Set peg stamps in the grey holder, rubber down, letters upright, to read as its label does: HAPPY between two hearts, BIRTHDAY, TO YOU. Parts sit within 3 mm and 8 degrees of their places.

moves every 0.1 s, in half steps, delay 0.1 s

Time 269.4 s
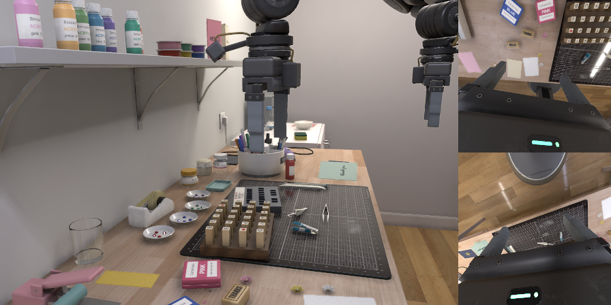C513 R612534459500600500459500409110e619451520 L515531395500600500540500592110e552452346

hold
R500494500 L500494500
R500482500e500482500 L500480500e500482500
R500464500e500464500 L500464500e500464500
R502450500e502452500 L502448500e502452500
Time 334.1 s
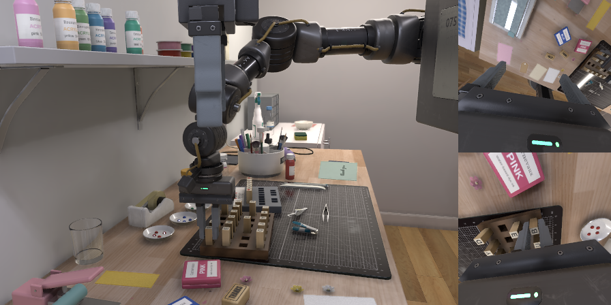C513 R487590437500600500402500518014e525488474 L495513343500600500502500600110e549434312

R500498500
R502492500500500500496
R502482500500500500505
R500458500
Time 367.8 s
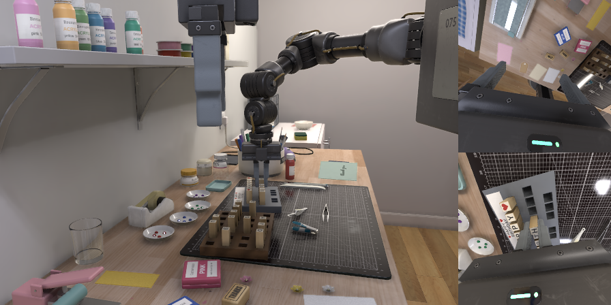C513 R522588516500600500600500493014e559488554 L495513343500600500502500600110e549435312

R500510500
hold
R500500500
R500498500
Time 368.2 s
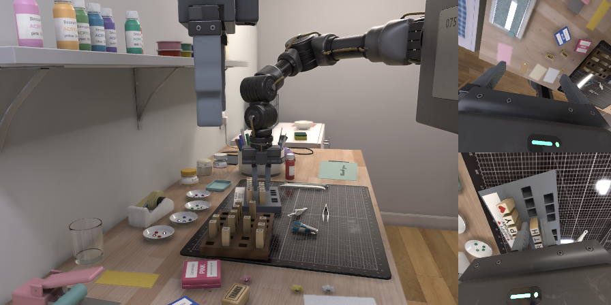C513 R522590516500600500600500493024e558490553 L495513343500600500502500600110e549435312

R500492500e500490500
R500480500e500484502
R500454494e504472504
R500436484500496500500e502462502
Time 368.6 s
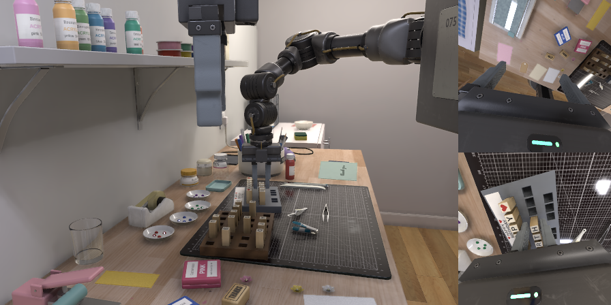C513 R522587516501600500600499493024e558488553 L495513343500600500502500600110e549434312

R495442452500480500500
R492464418500460500500
R492486398500430500500
R490496394500406500500
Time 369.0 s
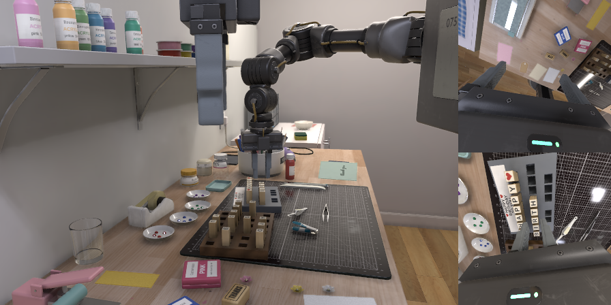C513 R521577505500600500599500513024e555482550 L495513343500600500502500600110e549434312

R490500396500394500500e434488419
R492500396500392500500
R492500396500392500500
R490500394500394500500
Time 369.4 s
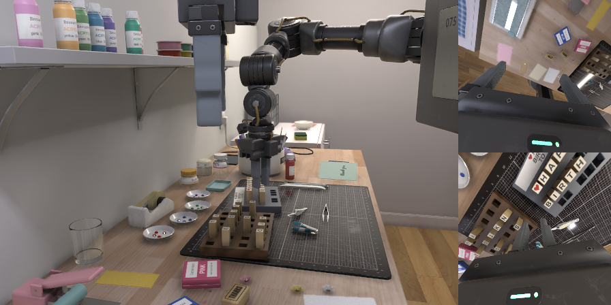C513 R519577483500600500564500577024e542480534 L495513343500600500502500600110e549434312

R490500394498394500500e454490409
R490500396498392500500e460486407
R490498396500392500500e464486403
R490498396500392502500e470486401
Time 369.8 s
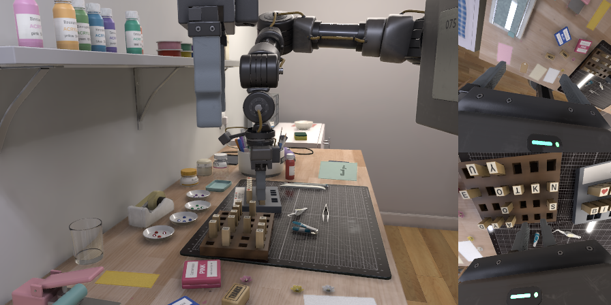C513 R516577462501600500494500600024e532478515 L495513343500600500502500600110e549435313

R492500396498392502500e476486398
R492502402498392500500e482492404
R490504412500392500500e488490406
R494510428500396500500
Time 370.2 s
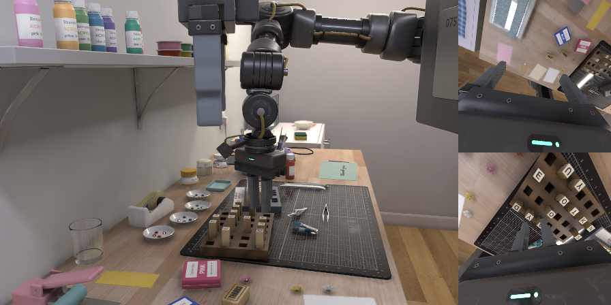C513 R514577441500600500426500568024e526476494 L495513343500600500502500600110e549434312

R495514452498416500500
R497516472498438500500
R498516490500466500500
R500510496
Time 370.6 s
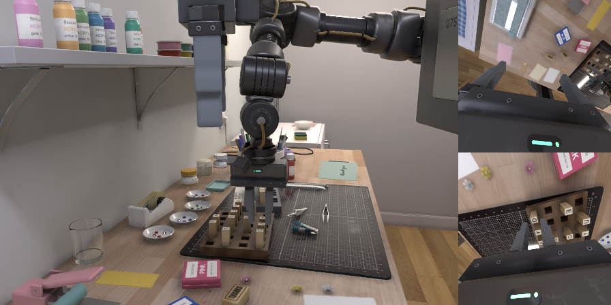C513 R514580432500600500402500520024e526476482 L495513343500600500502500600110e549435312

hold
hold
hold
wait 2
R500516500
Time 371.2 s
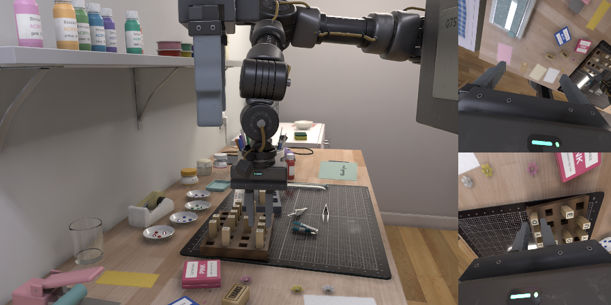C513 R513581432500600500402500518024e525476481 L495513343500600500502500600110e549435312

R500532500
R500540500
R500536500
R502524500
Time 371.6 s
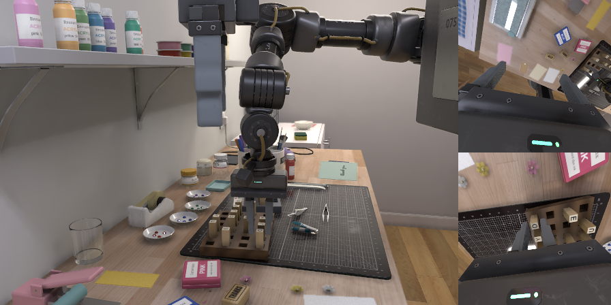C513 R513586432500600501402500518024e525480480 L495513343500600500502500600110e549435312

R500510500498500502486
R500502500
R500502500500500500500
hold
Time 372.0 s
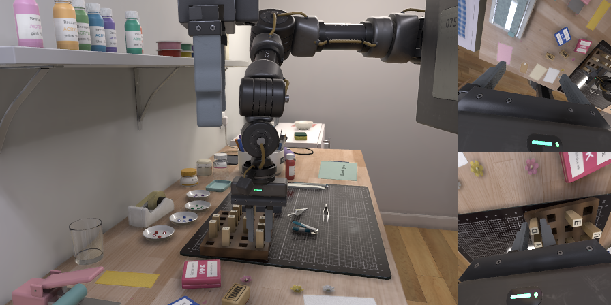C513 R513590432500600500402500518020e525483480 L495513343500600500502500600110e549435312

R500500500
hold
R500498500500500500496
R500492500500500500505
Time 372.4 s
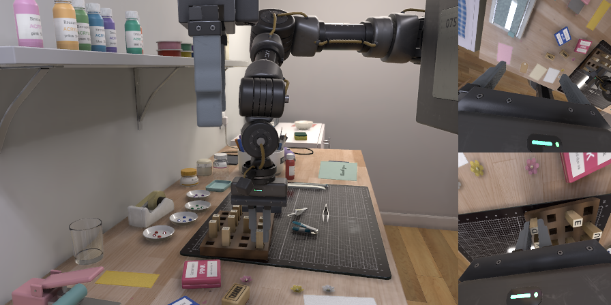C513 R513590432500600500402500518014e525483480 L495513343500600500502500600110e549435312

R500478500
R500448502
R502422508500504500500
R505416536500520500500
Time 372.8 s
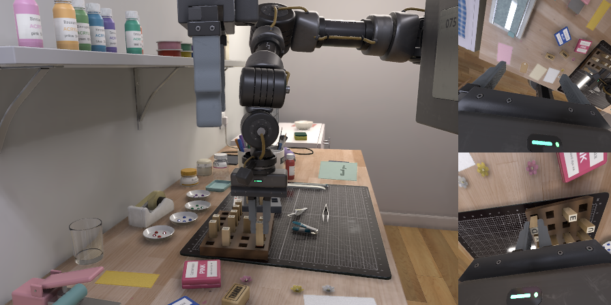C513 R513583432500600500402500518014e525479481 L495513343500600500502500600110e549435312

R507430566500542500500
R508458596500570500500e516468596
R508482610500594498500
R510498616500604498500
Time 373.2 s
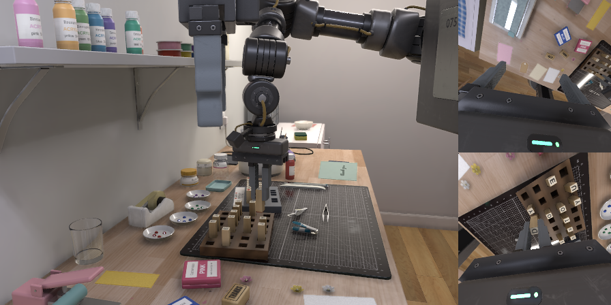C513 R515571447499600500415500552014e528469495 L495513343500600500502500600110e549435312

R513502618500608498500
R512502616502608500500
R513500618502610500500e544504601
R510500616502608500500
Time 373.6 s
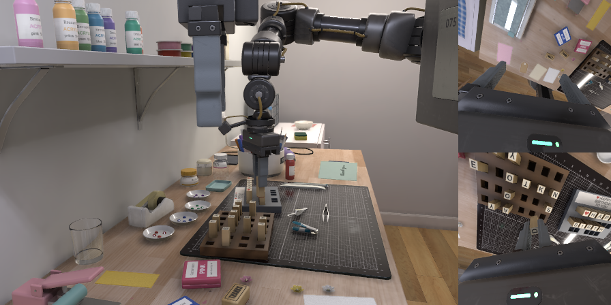C513 R517571470500600500474500597014e534471518 L495513343500600500502500600110e549435312

R510500616500608500500
R510500616500608500500
R511498618500608500500
R510498614500606498500e568506577
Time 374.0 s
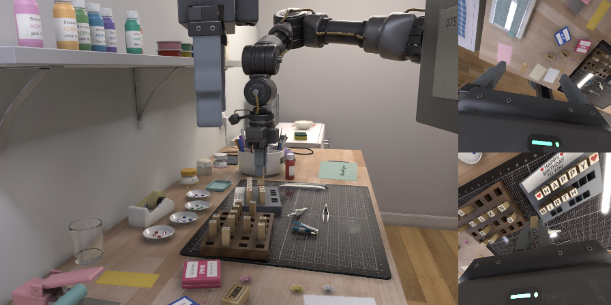C513 R519571494500600500549500587014e546473539 L495513343500600500502500600110e549435312

R510500608500606498500
R508502596502608500500
R508506582502604500500
R505512558500586500500
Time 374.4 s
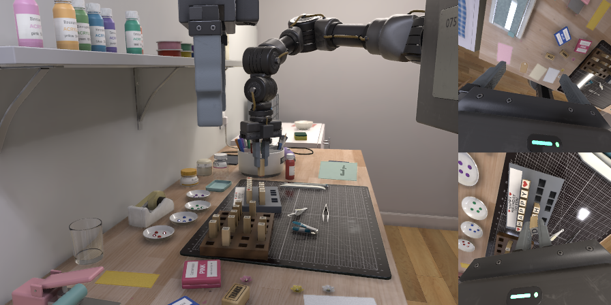C513 R521571515500600500595500530014e559476553 L495513343500600500502500600110e549435312

R505516536500560500500
R502512516502532500500
R500508506e498498498
R498504500500502500500
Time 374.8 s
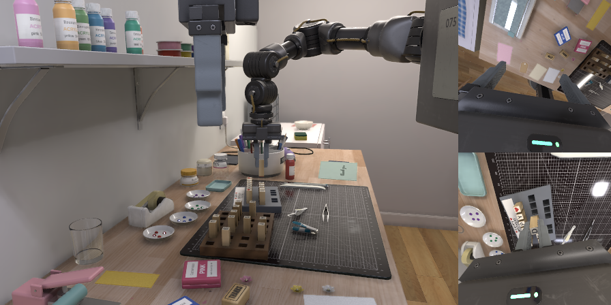C513 R522574522500600500600500493014e564479558 L495513343500600500502500600110e549435312

hold
hold
hold
R502512496
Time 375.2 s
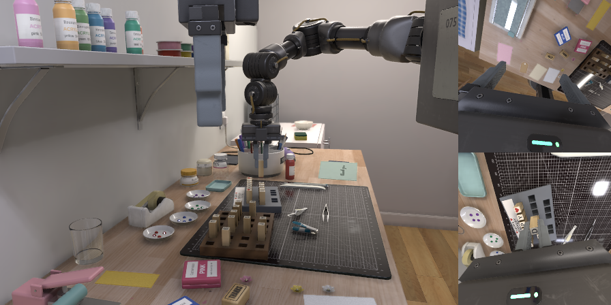C513 R522574522500600500600500493014e564478557 L495513343500600500502500600110e549435312

R502526494
R500544494
R500556498
R500556500
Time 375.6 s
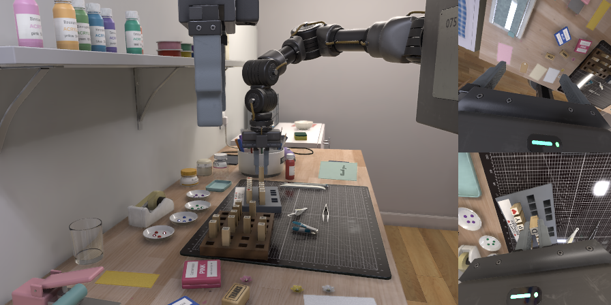C513 R522580521500600500600500493014e563481557 L495513343500600500502500600110e549435312

R500546500
R500532500
R500520500500500500510
R500510500
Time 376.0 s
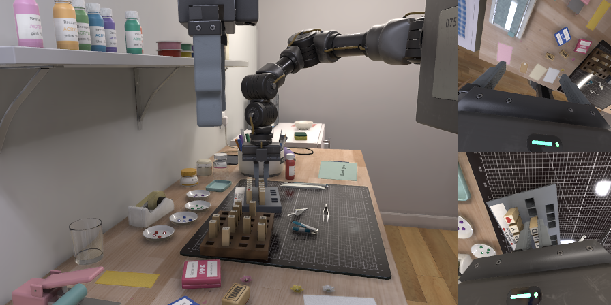C513 R522589521500600500600500493014e561487555 L495513343500600500502500600110e549435312

hold
hold
hold
R500492500
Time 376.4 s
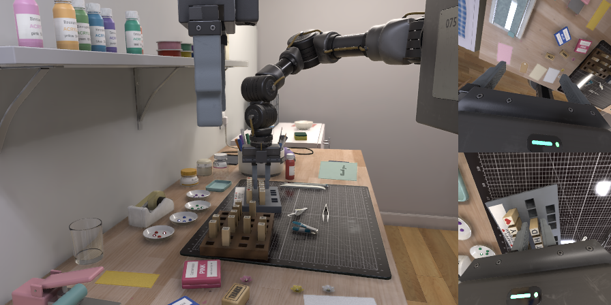C513 R522590521500600500600500493024e560488555 L495513343500600500502500600110e549435312

R502482498
R500458496
R500440490500496500500e504460502
R497442464500480500500
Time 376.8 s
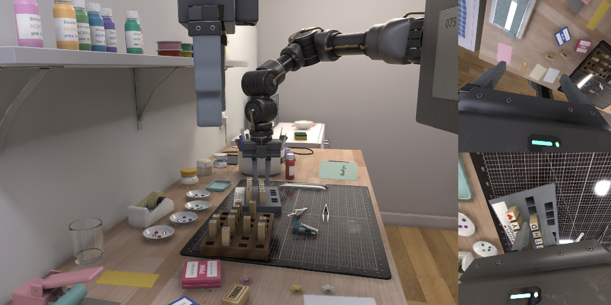C513 R522584521500600500600500493024e561486556 L495513343500600500502500600110e549435312

R497460436500458500500
R494480416500430500500
R492492408500406500500
R492498408500396500500e441488437
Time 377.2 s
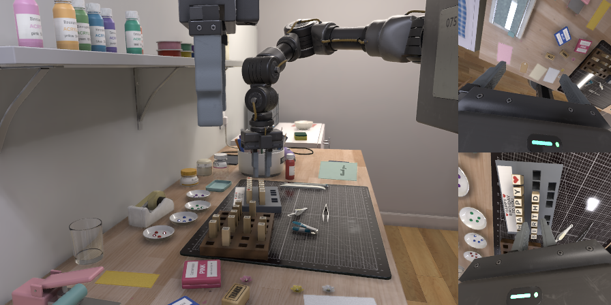C513 R521577508500600500596500530024e556480551 L495513343500600500502500600110e549434312

R494500408500394500500e443486435
R494500408500392500500e445488431
R494500408500392500500e446490425
R494500408500392500500e450490423
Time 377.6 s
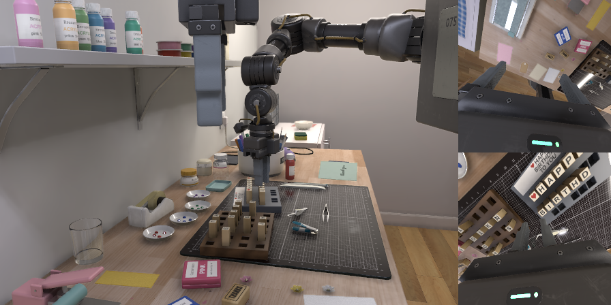C513 R520577489500600500549500587024e544477538 L495513343500600500502500600110e549434312

R494500410500394500500e456492425
R494500408498392500500e458492417
R494498408498392500500
R494500410498392500500
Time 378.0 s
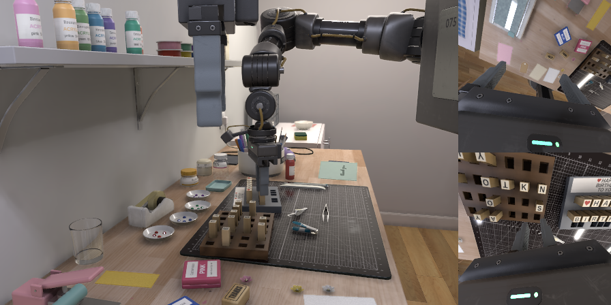C513 R518577470500600500475500597024e535475521 L495513343500600500502500600110e549435312

R494502414500392500500
R494504422500392502500e478490420
R495508436498396502500e484492428
R497516458498414500500
